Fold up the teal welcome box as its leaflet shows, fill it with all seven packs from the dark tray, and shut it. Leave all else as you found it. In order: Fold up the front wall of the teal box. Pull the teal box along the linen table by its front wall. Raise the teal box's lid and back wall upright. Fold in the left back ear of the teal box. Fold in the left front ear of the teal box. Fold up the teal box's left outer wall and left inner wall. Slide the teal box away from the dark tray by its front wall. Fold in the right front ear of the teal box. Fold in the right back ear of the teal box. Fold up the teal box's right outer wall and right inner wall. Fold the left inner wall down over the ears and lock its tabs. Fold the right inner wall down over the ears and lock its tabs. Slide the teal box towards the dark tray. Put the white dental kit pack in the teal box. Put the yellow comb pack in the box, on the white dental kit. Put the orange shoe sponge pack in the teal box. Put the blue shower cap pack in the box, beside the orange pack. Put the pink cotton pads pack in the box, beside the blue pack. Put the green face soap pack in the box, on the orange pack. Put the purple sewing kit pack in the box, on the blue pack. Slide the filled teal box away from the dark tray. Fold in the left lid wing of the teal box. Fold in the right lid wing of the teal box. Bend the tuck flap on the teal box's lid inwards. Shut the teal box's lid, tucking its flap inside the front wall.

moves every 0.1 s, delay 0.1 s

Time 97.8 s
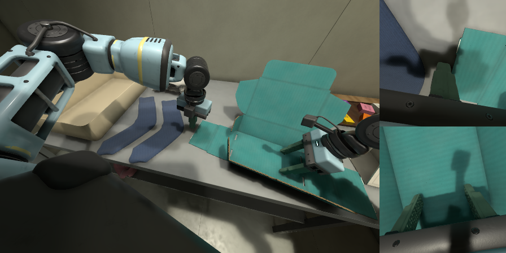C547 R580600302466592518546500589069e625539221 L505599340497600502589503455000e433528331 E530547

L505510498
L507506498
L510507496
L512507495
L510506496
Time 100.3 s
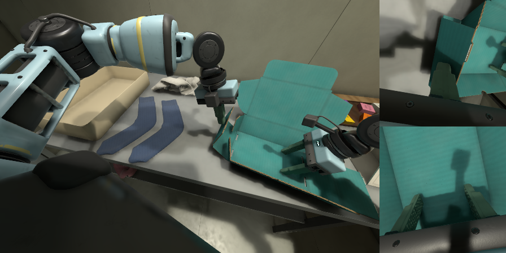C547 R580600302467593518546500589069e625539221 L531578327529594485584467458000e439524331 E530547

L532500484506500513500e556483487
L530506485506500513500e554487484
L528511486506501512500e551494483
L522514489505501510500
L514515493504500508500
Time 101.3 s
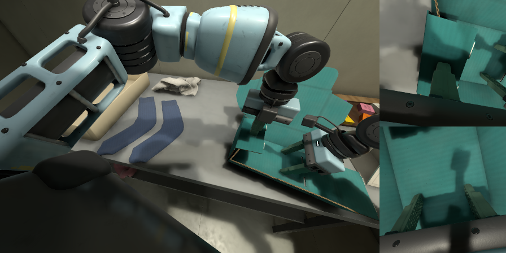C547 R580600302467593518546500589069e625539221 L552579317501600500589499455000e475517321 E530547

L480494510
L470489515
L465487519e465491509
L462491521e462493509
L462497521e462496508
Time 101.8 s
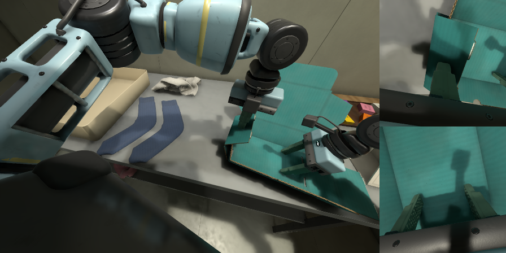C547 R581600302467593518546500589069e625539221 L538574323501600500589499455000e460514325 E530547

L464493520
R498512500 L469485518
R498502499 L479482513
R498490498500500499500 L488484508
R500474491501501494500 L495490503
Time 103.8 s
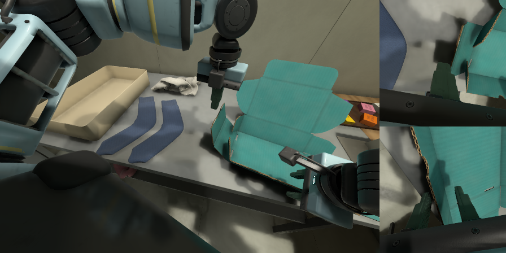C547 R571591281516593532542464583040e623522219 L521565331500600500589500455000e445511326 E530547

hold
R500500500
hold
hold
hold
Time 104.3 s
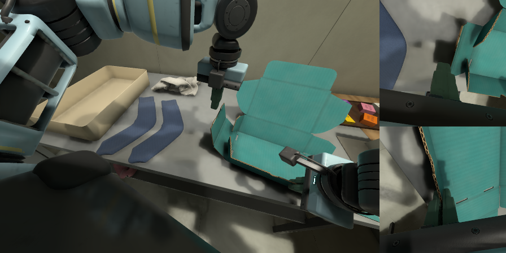C547 R571591281516593532542464583003e623522219 L521565331500600500589500455000e445511326 E530547

L498500500
L489500501500500499500
R498501500 L478500502
R491501501 L464500502499500498500e461501500
R481501502 L455500502498500497500e450509500
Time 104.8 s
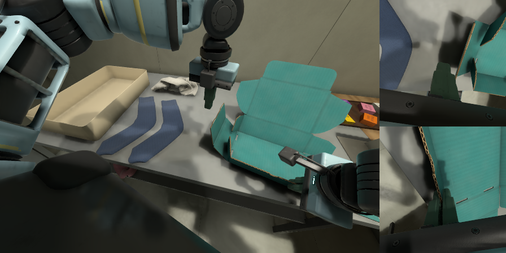C547 R570591281517593532542464583003e622522220 L512566332502600499589498455000e435512326 E530547

R472501503 L452500503498501497500e448519500
R467501503 L454501503499501498500e452517496
R465501504 L464500502499500498500
R465501503e477494530 L476499501
R465501504499500501500e475494529 L488500500499500500500
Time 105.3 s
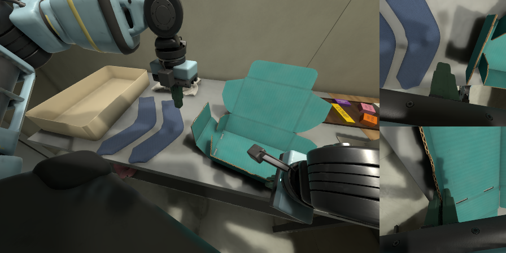C547 R553591283517593532542464583003e612519235 L492566333507600497589493454000e413519324 E530547

R465501504
R466501504
R467501503500500500500
R474501503
R481501502500500501537
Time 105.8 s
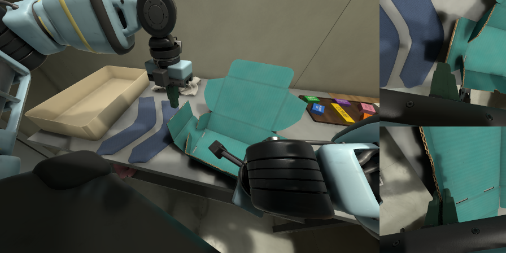C547 R536591285517593532543464583003e598518249 L491566332506600497589493454000e412519324 E530547

R490501501
hold
hold
hold
hold
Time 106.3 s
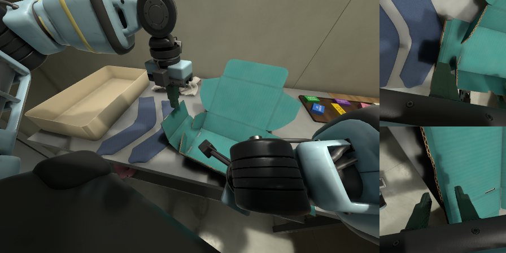C547 R533591285516593532543464583040e596518250 L491566332506600497589493454000e412519324 E530547

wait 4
L499499500
hold
L499499500
hold
hold
R500489496
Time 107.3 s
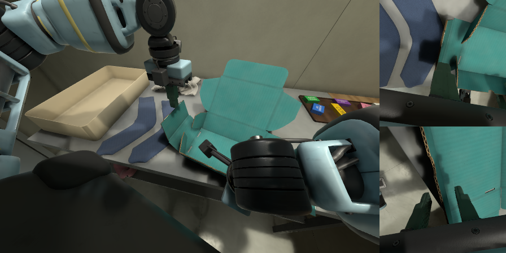C547 R534591285516593532543464583040e596518250 L490565332506600497589493454000e411519324 E530547

R500478492
R500472490500501501500e503480488
R501472489499503503500
R504479490498506508500
R507490491498509512500
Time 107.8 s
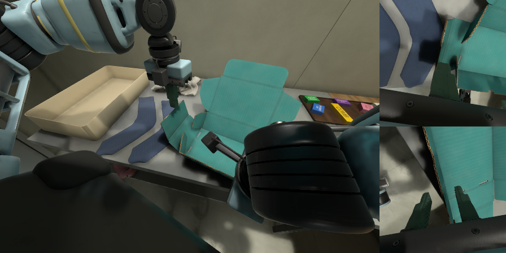C547 R534579281514594531547466582040e600511244 L490565332507600497589493454000e412519324 E530547

R509496492497511514500
R509498493497511515460
R509499494497511515500 L500500500
R509499493497511514500
R509499493498510514500
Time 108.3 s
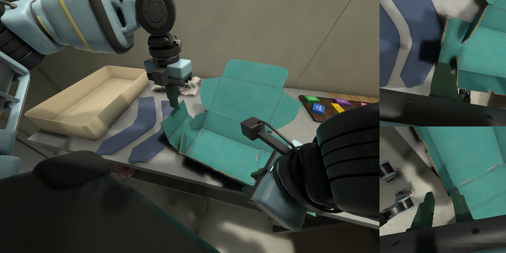C547 R538577277494597525569486571014e614519232 L490565332507600497589493454000e411519324 E530547

R509499493498510515500
R510499494497511515500
R509499494496512514500
R509500493496512513500
R509501493495512512500e513511475
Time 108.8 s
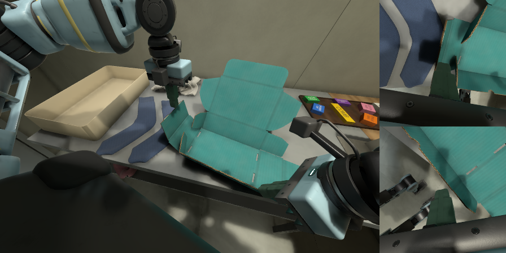C547 R543577273475594524582507557000e623526221 L490565332507600497589493454000e411519324 E530547

R510502493494513512500e511509475
R510503494493513511500
R510504494492513510500
R510504494492513510500 L502501499
R510504494492513509500 L510500495500500499500
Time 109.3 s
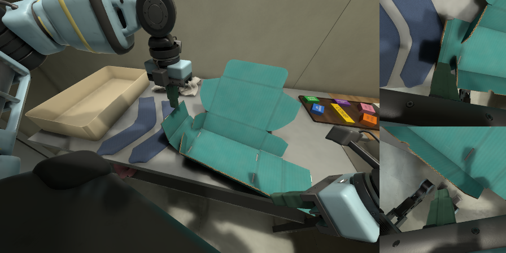C547 R549579269460589521589533531000e629534206 L490566332507600497589493454000e412519324 E530547

R510505494491513509500 L521500490499500498500
R510505494491513509500 L534501484498501498500
R510505495491513509500 L543504479498501497540
R510505495491513509500 L542515479500501498540e537495506
R510505494491513509500 L536528482501500500540
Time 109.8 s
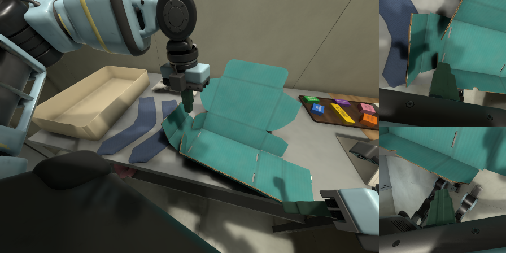C547 R554581266449584519586551502000e632538196 L506567325510599494588489454007e426517327 E530547

R510504493490513509500 L527540486502500503540
R510504494490513509500 L519548491503500505540
R509505495491513509500 L514551493503500506527
R509505495491513508500 L511548494503500505500e526516504
R510505494491514508500e500502481 L507539496e518511502
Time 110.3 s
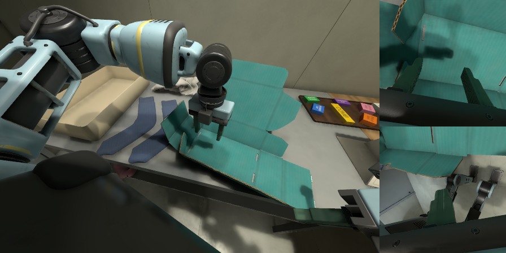C547 R559584263440578518573562472000e632542186 L518590318502600499588498453070e444524330 E530547

R509505494491514509500 L503529499501500501500
R507507495491513509500 L500521500
R503510498491512509500 L500516500
R494516504493510507500 L500513500
R486521509496507505500
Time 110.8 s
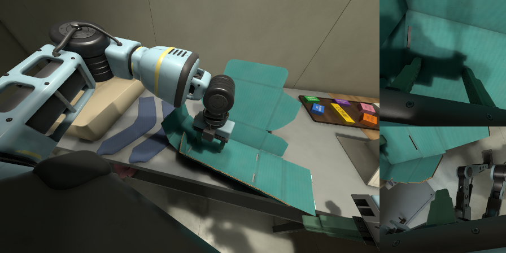C547 R562588261433571521552566446000e632545181 L520600318501600501588500453069e447527331 E530547

R483519511498503502500
R486513509
R493507505
hold
hold
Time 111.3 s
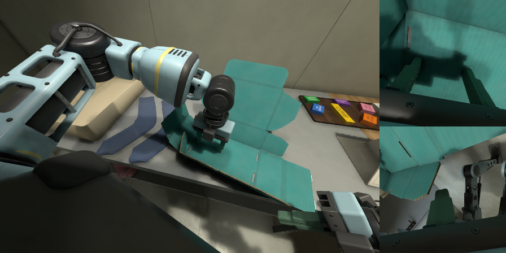C547 R556595264432570522548565442000e633547187 L520600318501600500588500453069e447527331 E530547

R501500502
R501500503
R504501510
R508502518
R511502525e499500518
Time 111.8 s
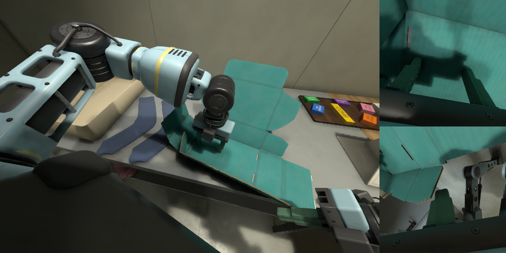C547 R557595267432570522548566442000e633547188 L520600318501600500588500453069e447527331 E530547

R512502528e499498520
R509504530e498500524
R505503531e497500527
R497499531
R491496529
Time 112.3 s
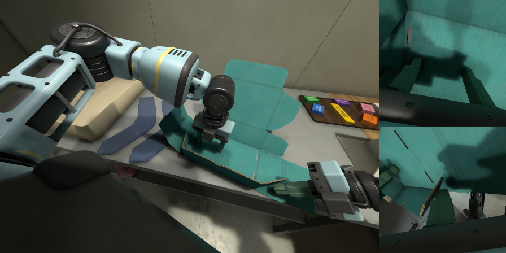C547 R560594283432570522548565442000e631547202 L520600318501600500588500453069e447527331 E530547

R485496524
R479498520
R475501514
R473503509500500501500
R476504504
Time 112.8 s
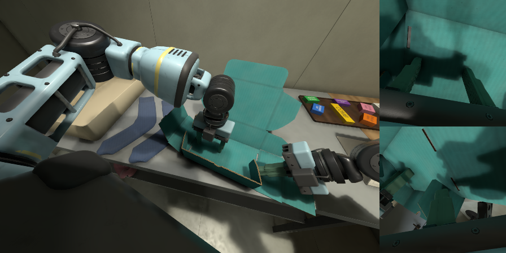C547 R548594292432570522548565442000e628547216 L520600318501600500588500453069e447527331 E530547

R482504501e497496509
R491503500
R499501500
R511499501
R523497501
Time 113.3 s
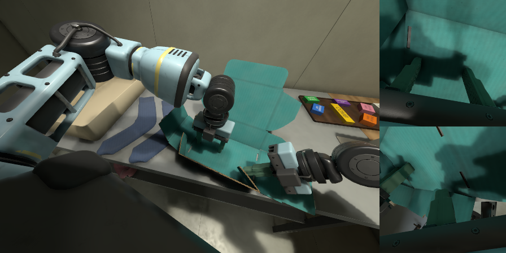C547 R545594292432570522548566442000e627546218 L520600318501600500588500453069e447527331 E530547

R531497496
R535499491500500500500
R540501495
R544502503e504501484
R547501511e502499492
